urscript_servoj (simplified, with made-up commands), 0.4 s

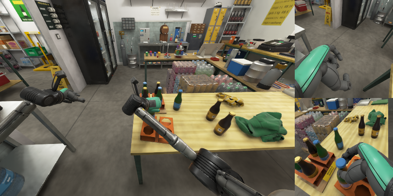R joints 38 1 -49 97 -30 -111 129, 539 -41 220, 69 9 -72, 13 -99 0, 23, tips 14 27 124, 22 64 126, 6 66 124, -11 43 56, -22 42 51. L joints 16 54 -5 111 34 -65 85, 562 351 249, 48 -43 -76, -66 -75 0, 25, tips 17 -19 106, 17 -75 107, 6 -44 74, -10 -40 66, -21 -39 59. Torso joints 342. Base. Camera 106 -3 593, 79 -3 -61, -4 -100 0
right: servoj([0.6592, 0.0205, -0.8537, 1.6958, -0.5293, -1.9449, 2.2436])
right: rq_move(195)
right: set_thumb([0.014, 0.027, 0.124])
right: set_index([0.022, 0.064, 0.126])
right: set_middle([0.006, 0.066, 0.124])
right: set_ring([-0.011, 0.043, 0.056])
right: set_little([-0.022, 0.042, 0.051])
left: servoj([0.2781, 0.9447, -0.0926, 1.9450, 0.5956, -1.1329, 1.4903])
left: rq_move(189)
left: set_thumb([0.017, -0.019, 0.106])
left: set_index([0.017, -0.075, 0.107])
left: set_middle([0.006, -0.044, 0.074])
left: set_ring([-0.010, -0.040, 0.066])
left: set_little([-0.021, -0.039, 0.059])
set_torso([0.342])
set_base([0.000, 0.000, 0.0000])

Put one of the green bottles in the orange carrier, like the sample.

right: servoj([0.6495, 0.0220, -0.8564, 1.6913, -0.5334, -1.9349, 2.2524])
right: rq_move(235)
right: set_thumb([0.020, 0.060, 0.111])
right: set_index([0.020, 0.041, 0.116])
right: set_middle([0.006, 0.054, 0.120])
right: set_ring([-0.010, 0.043, 0.056])
right: set_little([-0.021, 0.041, 0.051])
left: servoj([0.2759, 0.9454, -0.0911, 1.9467, 0.5956, -1.1326, 1.4910])
left: rq_move(187)
left: set_thumb([0.016, -0.019, 0.106])
left: set_index([0.017, -0.076, 0.107])
set_base([0.000, 0.000, -0.0001])
